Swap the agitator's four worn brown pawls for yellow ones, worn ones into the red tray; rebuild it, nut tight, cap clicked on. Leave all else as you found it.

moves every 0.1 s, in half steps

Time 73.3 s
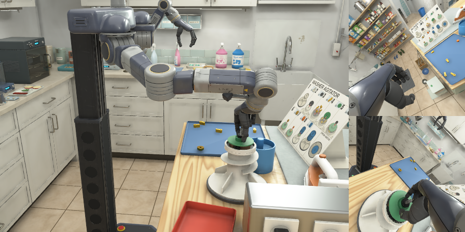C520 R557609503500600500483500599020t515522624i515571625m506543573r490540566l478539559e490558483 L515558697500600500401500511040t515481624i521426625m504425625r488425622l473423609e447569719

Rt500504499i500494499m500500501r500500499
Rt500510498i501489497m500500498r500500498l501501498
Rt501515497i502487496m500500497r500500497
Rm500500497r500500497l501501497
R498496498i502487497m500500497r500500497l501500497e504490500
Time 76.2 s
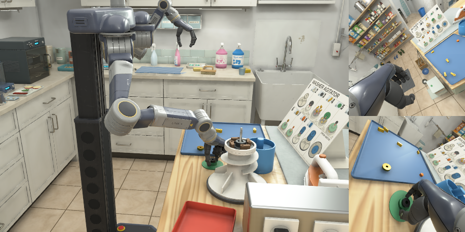C520 R539655544500600500565500576024t515520624i514572625m506545563r490543556l478542551e460586484 L515558697500600500401500511040t515481624i521426625m504425625r488425622l473423609e447569719

Rt500497500m500499506l501498505
Ri500503500m500500506r500498507l500499504
R498494500m500500506r500499504l500499503
R498478500m500500505l500500502
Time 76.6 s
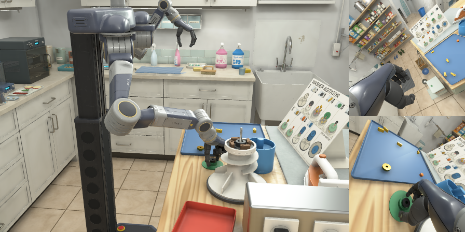C520 R539654545500600500565500576029t515517624i514577625m506544569r490541562l478540555e460586484 L515558697500600500401500511040t515481624i521426625m504425625r488425622l473423609e447569719

R498456498m500499505r500500502
R500424494r500500502l501500502e505464478
R504396488t500504500i501496500r500500503l501499503e507450472
R511386470500498500500e507444472
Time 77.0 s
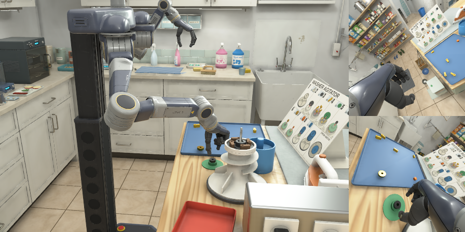C520 R540639543500600500565500576028t515517624i515576625m506543574r490541564l479539558e460579480 L515558697500600500401500511040t515481624i521426625m504425625r488425622l473423609e447569719

R518386449500494500500t500503500i500497500l500500502e507442474
R523390435500494502500t500503500i500496500e507444478
R527396427500494502500t501508499i501491499m500500497r500500498l500501498e511448484
R531400423502494500500t500501500i500498500m500501500r500499500l501500500e511448486
